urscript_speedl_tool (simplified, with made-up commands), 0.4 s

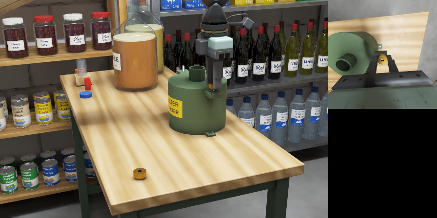R 121 307 1000, 1 100 0, 33 0 -95, 29. Camera 462, -1 35 94, 100 2 0

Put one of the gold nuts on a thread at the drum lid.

speedl(in_tool([0.003, 0.000, -0.007, 0.00, 0.02, 0.00]), a=5)
rq_move(163)
